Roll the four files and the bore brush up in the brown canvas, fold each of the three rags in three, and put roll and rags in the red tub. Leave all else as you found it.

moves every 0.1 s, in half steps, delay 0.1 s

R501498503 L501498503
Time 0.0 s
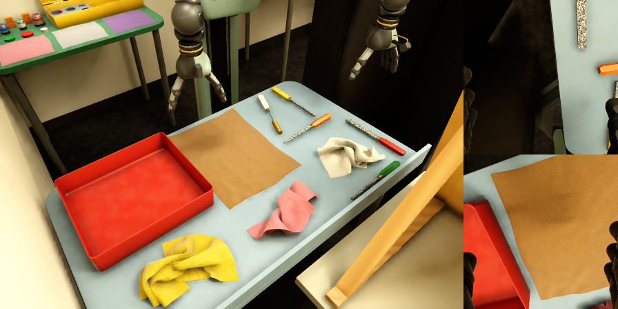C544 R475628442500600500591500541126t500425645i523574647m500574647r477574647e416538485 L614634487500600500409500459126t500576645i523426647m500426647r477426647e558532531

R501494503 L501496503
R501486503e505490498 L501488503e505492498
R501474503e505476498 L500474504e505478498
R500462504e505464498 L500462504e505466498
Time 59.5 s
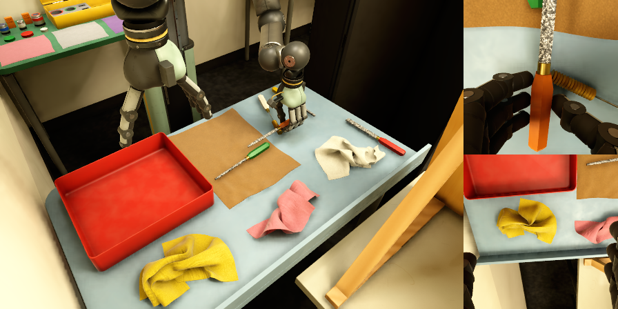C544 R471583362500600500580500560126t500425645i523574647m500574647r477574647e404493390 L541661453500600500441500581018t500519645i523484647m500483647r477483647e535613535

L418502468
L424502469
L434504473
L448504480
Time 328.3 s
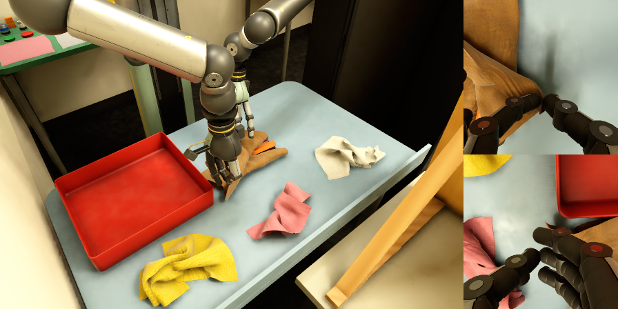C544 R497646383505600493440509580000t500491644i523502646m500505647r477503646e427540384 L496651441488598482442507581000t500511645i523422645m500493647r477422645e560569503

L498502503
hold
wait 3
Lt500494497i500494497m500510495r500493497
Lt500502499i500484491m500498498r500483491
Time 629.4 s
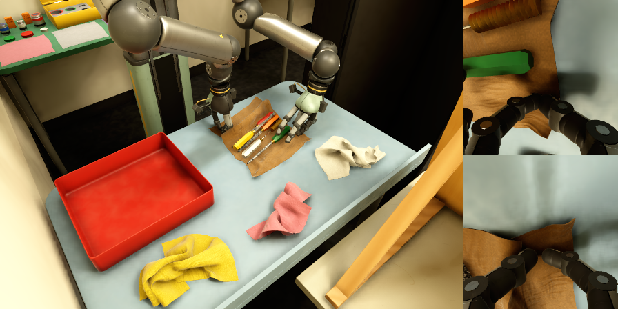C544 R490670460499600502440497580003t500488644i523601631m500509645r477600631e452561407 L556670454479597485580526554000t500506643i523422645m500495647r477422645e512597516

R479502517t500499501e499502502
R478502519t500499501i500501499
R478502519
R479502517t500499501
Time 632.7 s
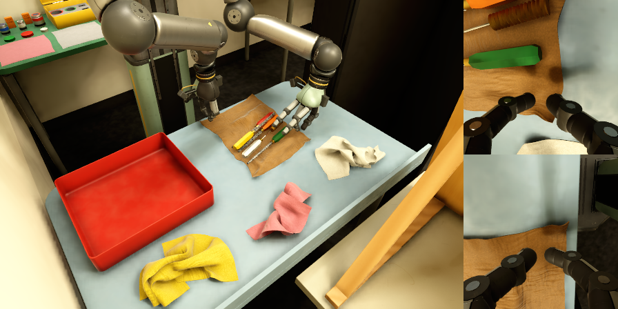C544 R479662467498600503440497580007t500487645i523602629m500511647r477600631e450560405 L556664453479597486580526554010t500515645i523398629m500487646r477398629e505595508

L506492494501494498500
L510490488501490496500
L514486486501488496500e520500506
L518482481501484496500e525500502
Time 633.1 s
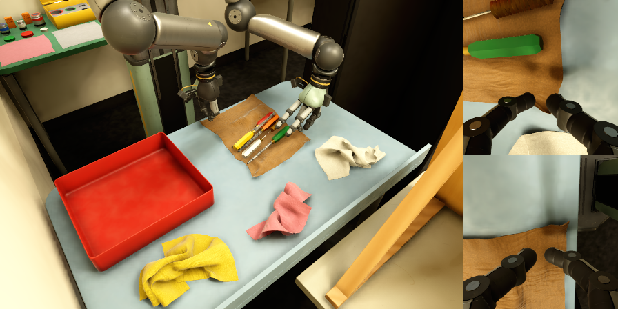C544 R479662467498600503440497580007t500487645i523602629m500511647r477600631e450560405 L558663451481597485578524558010t500515645i523398629m500487646r477398629e506595509

L521478476499480494500e528500504
L522476474499476494500e532502507
L523474469497472493500e533498508
L522472467497470493500e535498509
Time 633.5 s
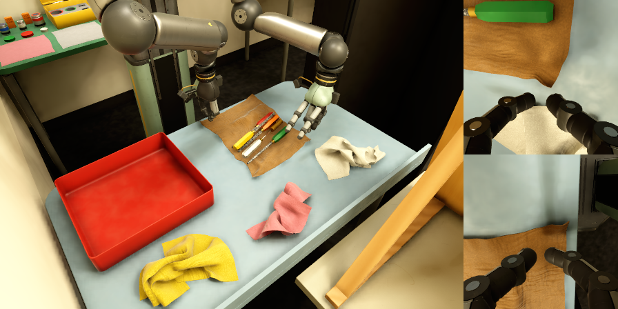C544 R479662467498600503440497580007t500487645i523602629m500511647r477600631e450560405 L562659446487598483570521568010t500515645i523398629m500487646r477398629e511595510

L520470466497468493500e538496508
L516470465496466495500e541494510
L513472466497464498500e543492512
L509474468496464499500e544490510
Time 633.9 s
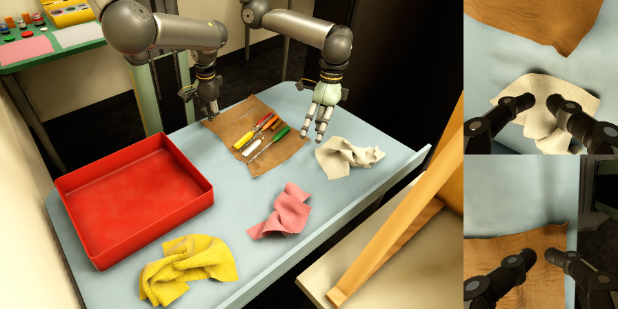C544 R479662467498600503440497580007t500487645i523602629m500511647r477600631e450560405 L567653439496598479552520583010t500515645i523398629m500487646r477398629e519595512

L505476470496462499500e546492514
L500482474494462501500e545492515
R499498502 L495484478494462501500e545490515
L492488483495462504500e546488514
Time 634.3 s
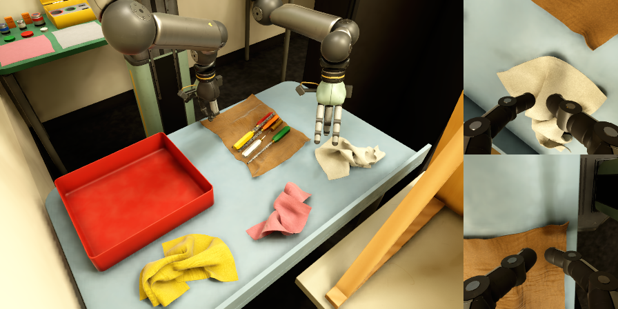C544 R479662467498600503440497580007t500487645i523602629m500511647r477600631e450560405 L569649431504597476524523594010t500515645i523398629m500487646r477398629e528593515

L488494485494462506500e546484514
L483498486496464507500e549482513
L476500489494468508500e553478511
L473506497496470509500e552476513
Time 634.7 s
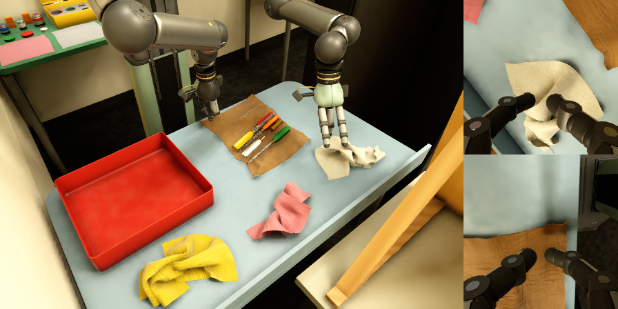C544 R479662467498600503440497580007t500487645i523602629m500511647r477600631e450560405 L566648427507596474496526596010t500515645i523398629m500487646r477398629e538590518

L476514508499472512500e548474510
L477518516502472511500e546474511
L478522526505472511500e542476513
L479524532505472511500e539478514
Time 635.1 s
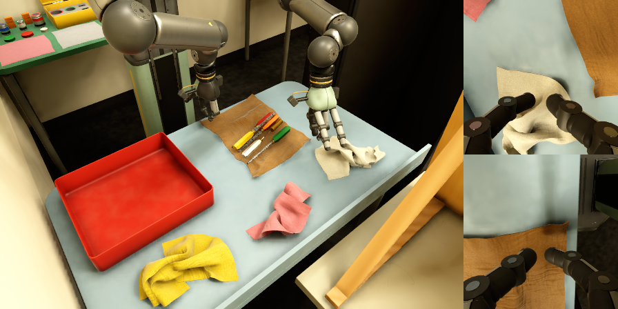C544 R479662467498600503440497580007t500487645i523602629m500511647r477600631e450560405 L561652429506597476474524593010t500515645i523398629m500487646r477398629e548585521

L483526537505474511500e534478513
L486526539508476510500e528480512
L491524539509478508500e525480509
L493520536507480507500e522484507
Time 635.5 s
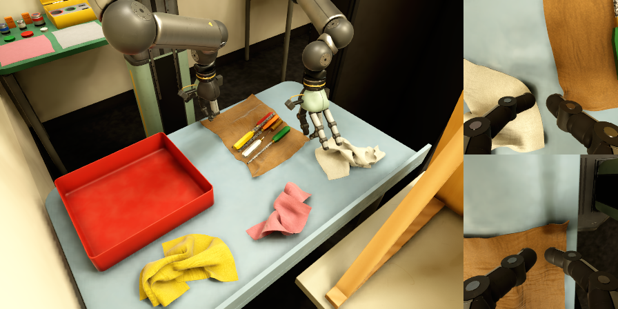C544 R479662467498600503440497580007t500487645i523602629m500511647r477600631e450560405 L558657437503598481456518588010t500515645i523398629m500487646r477398629e555580525

L492516533506484506500e517486507
L494512527505488503500e514490504
L496508521505490503500e509492501
L497504512e504496498
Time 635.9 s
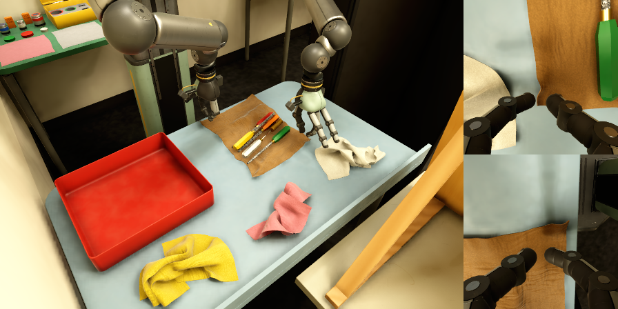C544 R479662467498600503440497580007t500487645i523602629m500511647r477600631e450560405 L557661444501599486445512583010t500515645i523398629m500487646r477398629e559577527

Le502498497
hold
L497498501
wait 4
L496498499
hold
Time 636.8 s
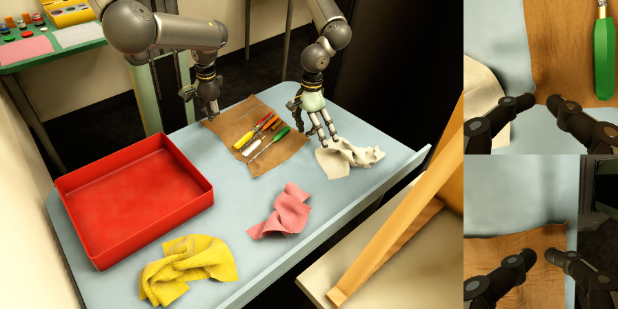C544 R479662467498600503440497580007t500487645i523602629m500511647r477600631e450560405 L557662445500599487443511581010t500515645i523398629m500487646r477398629e560577528

hold
hold
R502496489t500498500m500502500 Lt500501500m500499500
R505492477 Lt500502500m500498500
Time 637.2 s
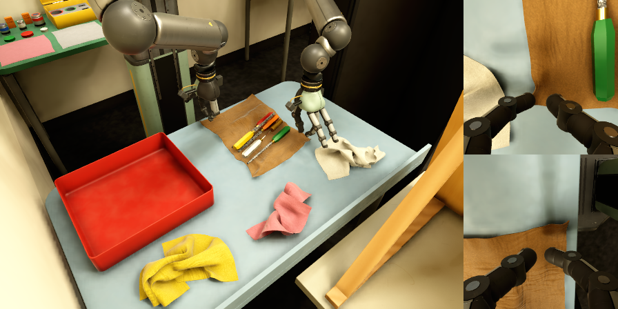C544 R479662467498600503440497580007t500487645i523602629m500511647r477600631e450560405 L556662445500599487443511581010t500515645i523398629m500487646r477398629e560577528

R512486460503500499500t500497500m500503500
R519482446504500501500t500499500m500501500
R526478431506498499500t500498500m500502500 Lt500502500m500498500
R529476423506498499500e480456461
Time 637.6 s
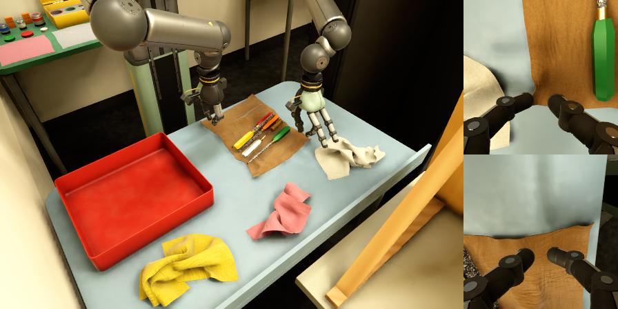C544 R483659457498600505439495579011t500485645i523602629m500514647r477600631e448556400 L556662445500599487443511582014t500516645i523398629m500485646r477398629e560577528

R534476417506498499500t500497500m500503500 Lt500502500m500498500
R537480419506498502500t500499500m500501500
R539484423506498502500t500497500m500503500 Lt500502500m500498500
R541490427506498499500t500499500m500501500
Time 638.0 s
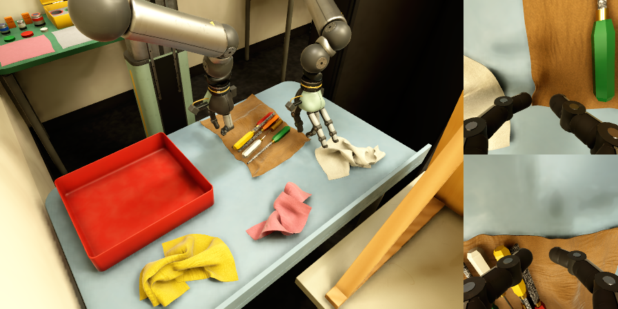C544 R490655442498600509438492578015t500483645i523602629m500516647r477600631e444547393 L556662445500599487443511582017t500518645i523398629m500483647r477398629e560577528

R544498431507496500500t500497500m500503500 Lt500503500m500498500
R547506433506496502500t500499500m500501500 Lt500502500
R554512430506496502500t500498500m500502500 Lt500503500m500497500
R554516425509496501500m500501500 Lt500501500m500498500
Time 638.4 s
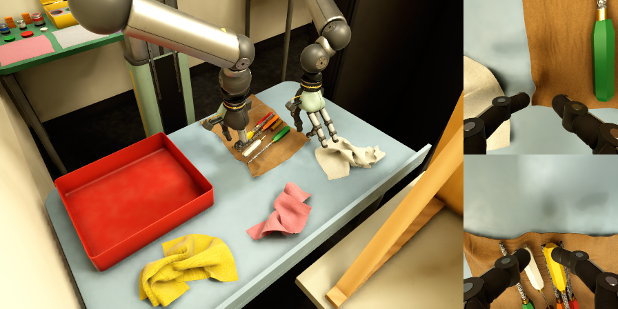C544 R502655424497599514436487576020t500481645i523602629m500518647r477600631e445543392 L556662445500599487443511582022t500521645i523398629m500481647r477398629e560577528

R551518430509496501500t500498500m500502500 Lt500503500m500497500
R544518438506496502500m500501500 Lt500502500m500499500
R534514453504496501500t500498500m500502500 Lt500503500m500497500
R520508470503498499500
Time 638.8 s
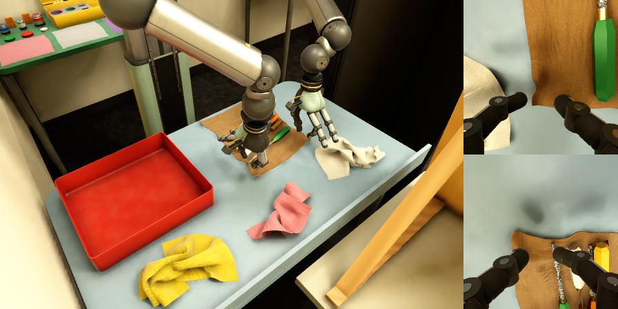C544 R513659410495598521434481573023t500479645i523602629m500520647r477600631e455544398 L556662445500599487443511582027t500523645i523398629m500479647r477398629e560577528

R507504486 Lt500502500
R499500494
hold
R497498501500500500500
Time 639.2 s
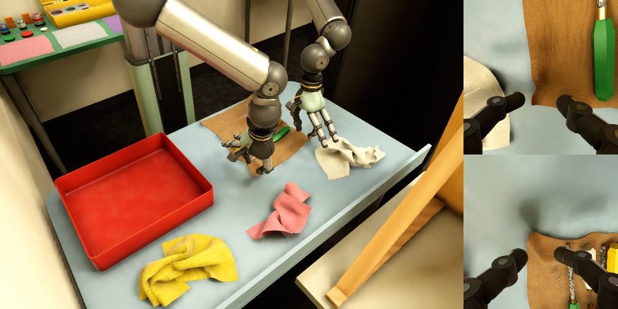C544 R515660407495597522433480572025t500478645i523602629m500521647r477600631e459545402 L556662445500599487443511582030t500525645i523398629m500477647r477398629e560577528

hold
hold
hold
hold
R494496501
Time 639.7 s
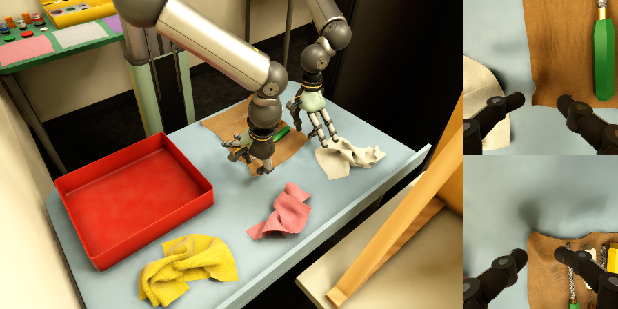C544 R515660407494597522433480572025t500478645i523602629m500521647r477600631e459545402 L557662445500599487443511581031t500525645i523398629m500477647r477398629e560577528

hold
R496498499
hold
hold
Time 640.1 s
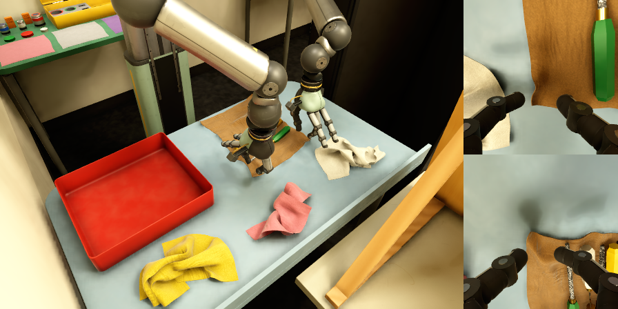C544 R515660407495597522433480572025t500478645i523602629m500521647r477600631e459545402 L556662445500599487443511582031t500525645i523398629m500477647r477398629e560577528

R496498502
R498498503498498499500m500499500 L499498502t500499500m500501500
R498500506498494496500 L500500500502498501500
R501504510497486491500t500501500 L503504499503500502500
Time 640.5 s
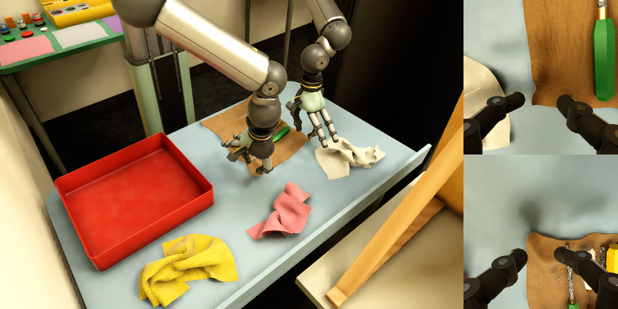C544 R515660407495598521432481571025t500478645i523602629m500521647r477600631e459545402 L557662445500599488443510581030t500525645i523398629m500477647r477398629e560577528

R502510516494480487500m500499500 L507506497505500503500
R503514517493476486500m500499500 L507508497507500504500t500499500m500501500
R504514519493476486500 L507508497507500504500
R505514518492478487500t500501500m500499500e498498499 L506510499505502503500t500498499m500502499
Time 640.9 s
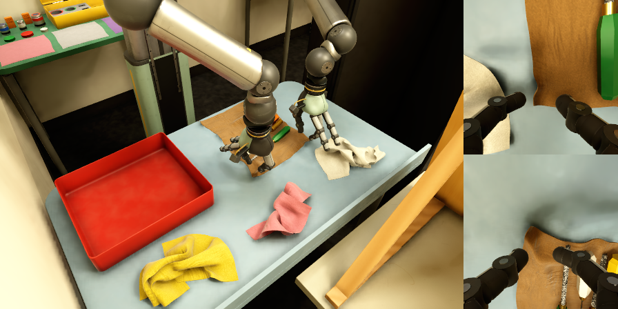C544 R516662410501599517421491560023t500478645i523602629m500520647r477600631e456545400 L558664445497600492442505582029t500524645i523398629m500478647r477398629e560577524

R503514514494484491500 L504510498503502502500t500494499i500502502m500508498r500502502
R501514510497490493500 L503510499502500501500t500499500i500499500m500501500r500499500
R497516505 L499512502
R496516499 L496514502
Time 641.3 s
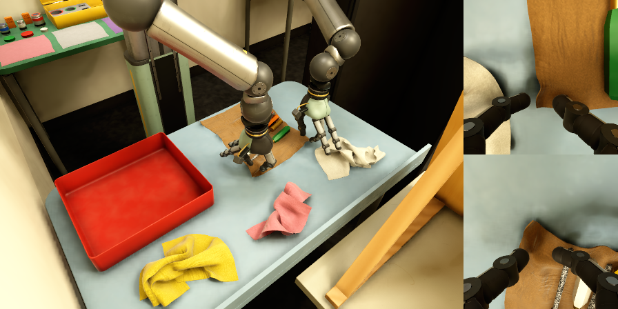C544 R517666413505599513415497552022t500479645i523602629m500519647r477600631e456546400 L560667444495600494443502582022t500521645i523398629m500482646r477397629e560576521

R497514501 L496514502
R498512503 L497510501
R496510502 L497508501
R497506501 L499504502
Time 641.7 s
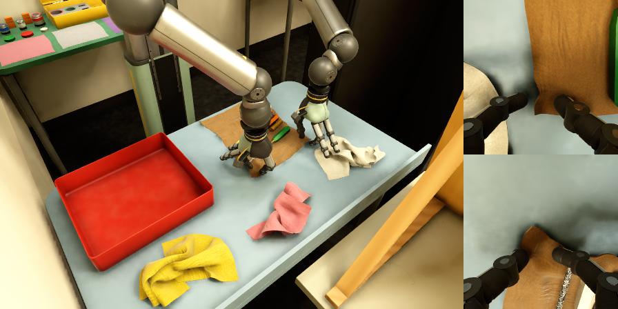C544 R517669412505599513415498552021t500480645i523602629m500519647r477600631e456548401 L559670445496600494443502582025t500522645i523397629m500480646r477398630e559577521

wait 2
Rt500501500m500498500r500502498 Lt500499500m500501500r500499499
Rt500504500m500495500 Lt500495500m500504500
Rm500495500
Rt500504501m500495500 Lm500504500
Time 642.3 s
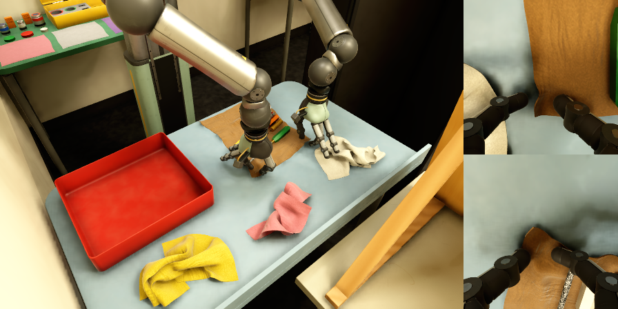C544 R517669412506599513415498552018t500481645i523602629m500517647r477600632e456549401 L559670445495600494443502582023t500521645i523397629m500481646r477399631e559577520

Rt500504501m500495500 Lt500496500m500504500
Rt500504501m500495500 Lt500496500m500504500
Rt500505500m500494500 Lt500496500m500504500
Rt500505500m500494500 Lt500496500m500504500
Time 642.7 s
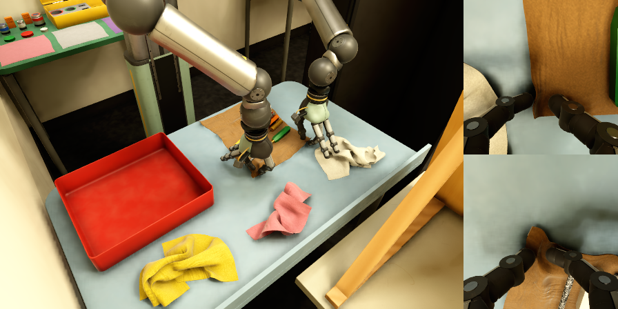C544 R518669412506599513415498552008t500486645i523602629m500512647r477600632e457549402 L560670445496600494443502582013t500516645i523397629m500485646r477399631e559577521

Rt500505500m500494500 Lt500496500m500504500
Rt500505500m500494499 Lt500496500m500504500
Rt500505500m500493499 Lt500496500m500505500
Rt500502499m500495498 Lt500495500m500505500
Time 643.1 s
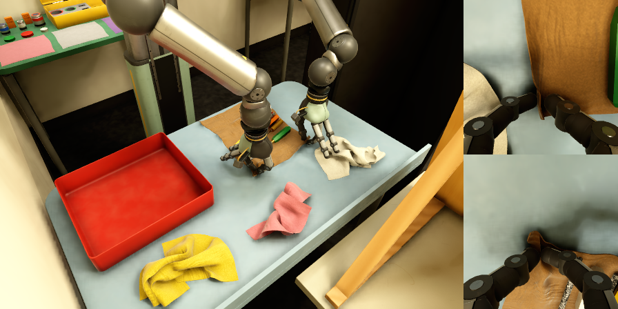C544 R518669412506599513415498552000t500490645i523602629m500508648r477600632e457549402 L559670445496600494443502582005t500512645i523397629m500490646r477399631e559577521

Rt500506497i500498502m500489495r500502498 Lt500495500m500505500
Rt500510495i500494505m500483492r500498501 Lt500495500m500506500
R494504501t500512495m500482491r500495504 Lt500499499m500507499
Ri500494505r500494505 Lm500508498
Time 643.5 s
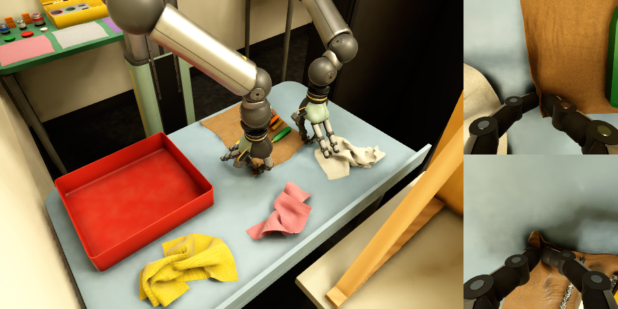C544 R517669412506599513415498552000t500490645i523602630m500507648r477599632e457549402 L559670445496600494443502582001t500510646i523397629m500492648r477399631e559577520

Ri500494505r500496503 Lt500493498i500502501m500509496r500499499
Ri500494505r500497502 Lt500489496i500504504m500514493r500502501
Ri500494504 Lt500486495i500506505m500518491r500505504
Ri500496503r500498501 Li500506505r500507505
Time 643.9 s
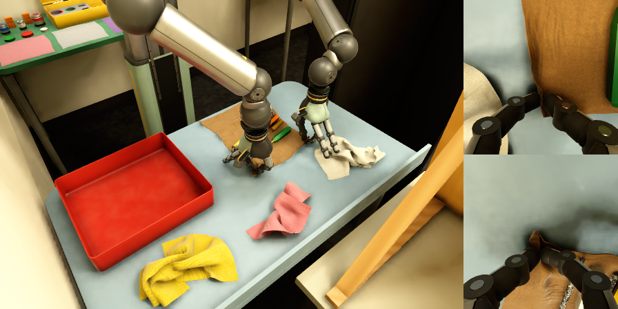C544 R517669412506599513415498552000t500490645i523593637m500507647r477591639e457549402 L560670445496600494443502582000t500511646i523399630m500494648r477400632e559577520

Ri500497502r500497502 Li500506505r500505504
Ri500497502r500497502 Li500506505r500503502
Ri500499501r500496502 Li500507505r500501501
Ri500499501r500498501 Li500506504
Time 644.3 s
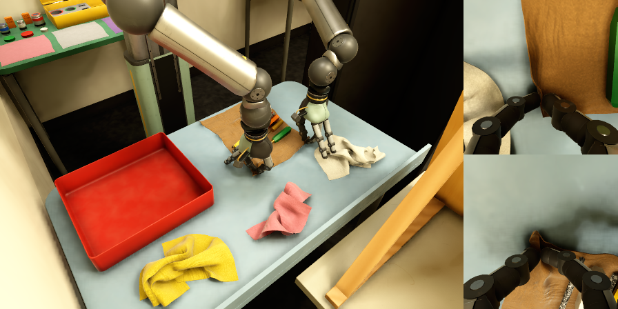C544 R517669412506599513415498552000t500490645i523589640m500507647r477588640e457549402 L559670445496600494443502582000t500510646i523405635m500494648r477410639e559577520

Rr500499501 Lr500502501
Rt500513494i500501500m500479490r500498501 Lt500486493i500504502m500520489r500501501
R494502501t500516493m500475487r500499500 L497498501t500483492i500504502m500524486r500501501
R494500498t500516492m500475486r500501499 L498496499498500499500i500505502m500525486r500502501
R495496497497502501500r500499500 L501492498497500498500i500505503r500501500
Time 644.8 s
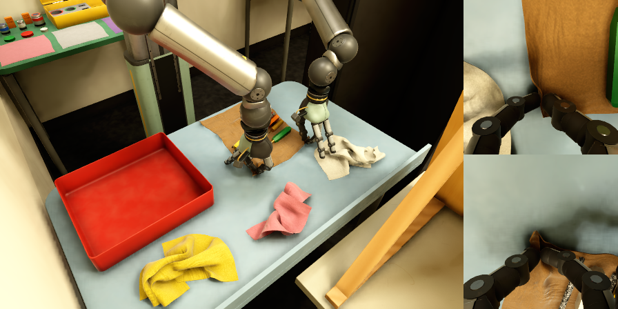C544 R517669413506599513415498552000t500490645i523588640m500507647r477584643e457548401 L559670445496600494443502582000t500510646i523414641m500494648r477411640e559577520

R494492494m500475486r500497502 L502488497498500496500i500505503
R496490492498504499500r500496502 L502486497496500495500i500505502
R496490492498504499500 L502486494495500497500i500502501
R495492489497504498500 L503490492495498497500i500501500
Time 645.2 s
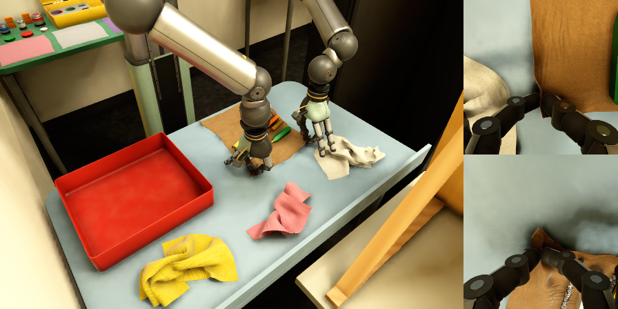C544 R517668411506599512416499554000t500490645i523588641m500507647r477582644e456548400 L560668444498600492443506582000t500510646i523420644m500494648r477416643e559577522

R496492485497504498500r500499500 L502492487496498495500i500501500
R497494479496506499500r500498500 L500496481496500495500
R498496474494506498500r500498501 L499494473494500494500
R497496472495506497500r500498501 L499494473494498494500
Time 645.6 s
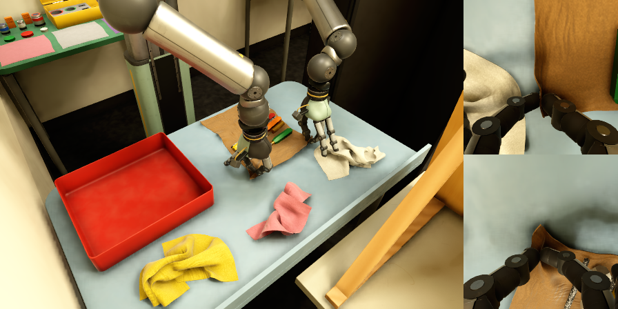C544 R517667408507599509417501556000t500490645i523588641m500507647r477580644e454547399 L561667441501599488442510581000t500510646i523422645m500494648r477416643e559577522

R495494471495506497500 L500494471494498494500
R495494471494506498500 L500496471494498494500
R496496473494504498500 L499496473494498494500
R496496473495504497500 L498496474496498495500
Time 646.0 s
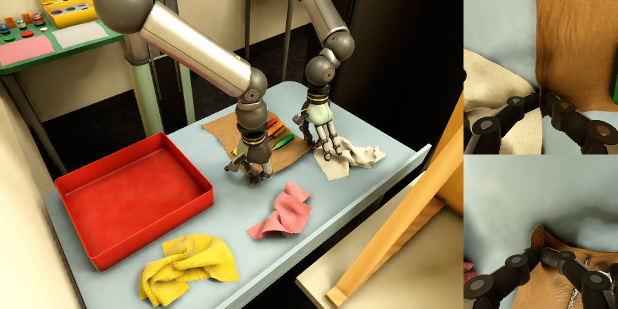C544 R517666402509599505420504560000t500490645i523588641m500507647r477578645e453546397 L562666434505599484442516580000t500510646i523422645m500494648r477416643e558577519

R499496473495506497500 L500496474496498495500
R499496473495506497500 L502496472494498494500
R499496473497506498500 L502494472
R497496472496506499500 L503494473495500497500
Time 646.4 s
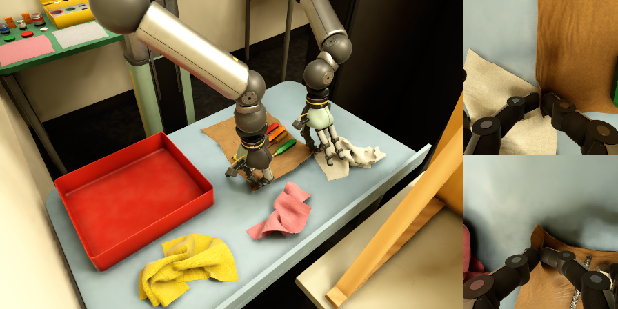C544 R517666396511599501422508563000t500490645i523588641m500507647r477578645e451545396 L562666428509598481441520578000t500510646i523422645m500494648r477416643e557577516

R499496473496504499500t500512495i500501500m500481491r500499500 L503496473496498495500
R499498476497504498500 L501498477496498495500
R497498479497504498500t500514494m500479489 L502496479
R497498486t500515493i500499501m500477487 L502496487497500498500
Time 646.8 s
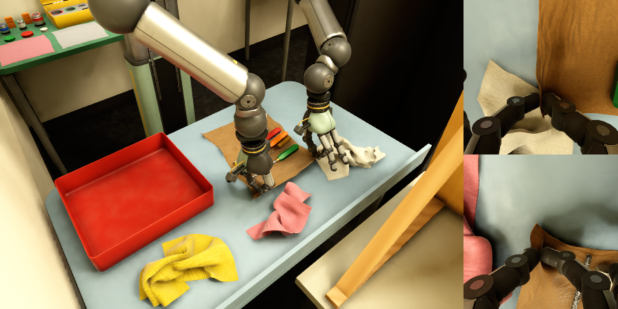C544 R518665390512599498425511565000t500490645i523588641m500507648r477577645e451545396 L563665422512597479441524577000t500510646i523422645m500494648r477416643e556577513

R498496492t500516492i500497502m500475486 L500496493
Ri500498501 L499498497
Ri500501500
Ri500500499
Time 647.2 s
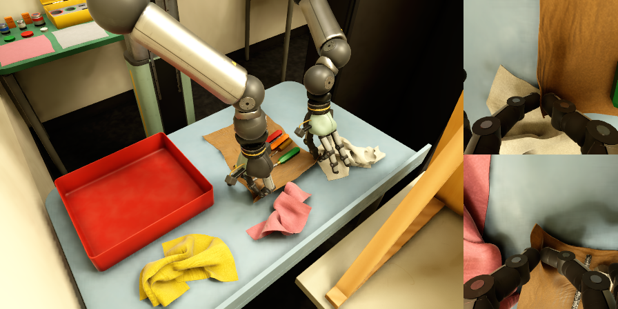C544 R518665387513599497425512566000t500490645i523586642m500507647r477577645e451545396 L563665419512597477441526577000t500510646i523422645m500494648r477416643e556577511

Ri500499501
Ri500497502 L498498503
R496498502i500497502 L497496505
R494496506500502500500i500501499 L496494507
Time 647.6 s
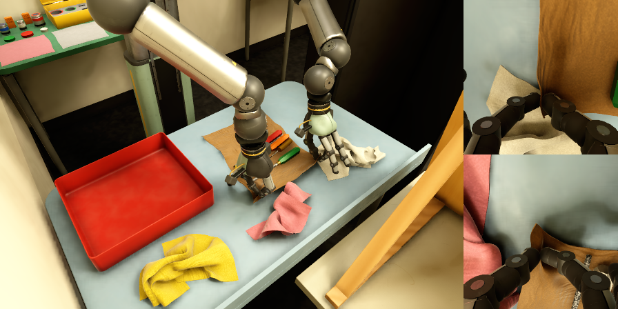C544 R518665387513599497425512566000t500490645i523585642m500507647r477577645e451545396 L563665419512597477441526577000t500510646i523422645m500494648r477416643e556577511

R492492509502502501500i500502499 L496490509503500499500
R491488511i500501499 L494488513506500502500
R488486511503500502500 L491486513505500503500
R487488513505500503500i500500499 L490486515505500503500
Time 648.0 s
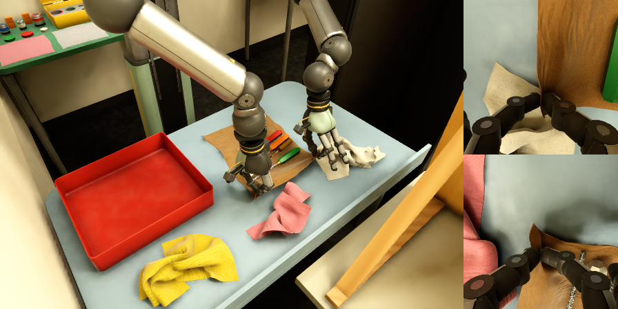C544 R517664389512599498426511566000t500490645i523586642m500507647r477577645e450544395 L562663421512597479441524577000t500510646i523422645m500494648r477416643e556577512

R488486514505502503500i500498501 L492484516505500503500
R488486514i500496502 L492484516505500503500e504492493
R490486512502500504500i500495503 L493486517505500503500
R491486513505500503500 L495486516
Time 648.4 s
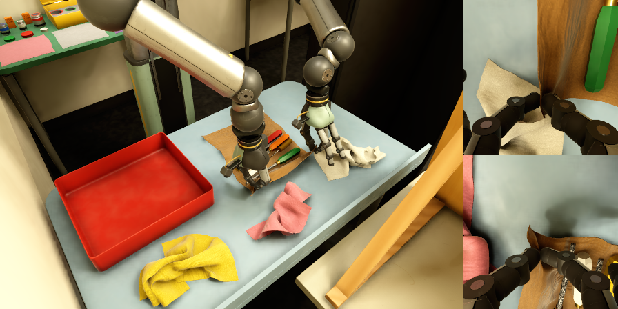C544 R514661392510599500426507567000t500490645i523583643m500506647r477577645e448543393 L560660424509598483441519578000t500510646i523422645m500494648r477416643e556577512

R491486513505502503500i500498501 L495486516503500502500
R488486514 L495486516505500503500
R488486514504500505500 L493484514505500503500
R490484512505500503500 L493484514505500503500
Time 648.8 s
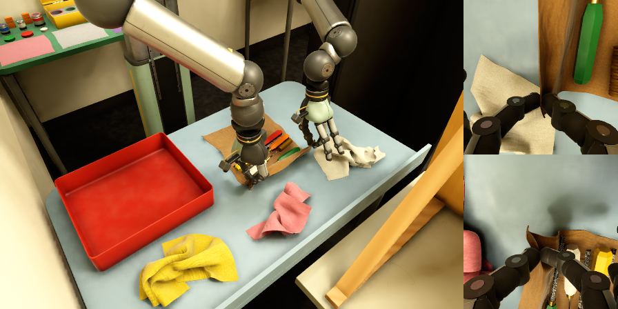C544 R513658395508600503427504568000t500490645i523580645m500506647r477577645e448541392 L559658427506599485441516579000t500510646i523422645m500494648r477416643e557576513

R491484513505500503500 L495486516
R491486513 L493486514504500501500
R491486513503502502500 L493486514506500502500
R490484512503502502500 L494484513505500503500
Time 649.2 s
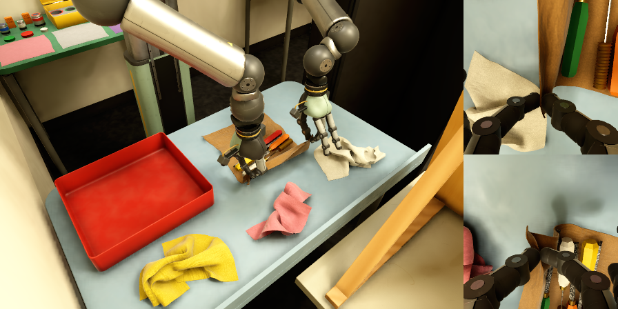C544 R512656397506600506427500568000t500490645i523580645m500506647r477577645e447540391 L558655430505599487440513579000t500510646i523422645m500494648r477416643e557576513

R490484512502502504500 L493484514
R491486513502502504500 L495484516503500502500e510488492
R491486513503502502500 L495486516505500503500e515484488
R491484513503502502500 L493484514505500503500e515482488
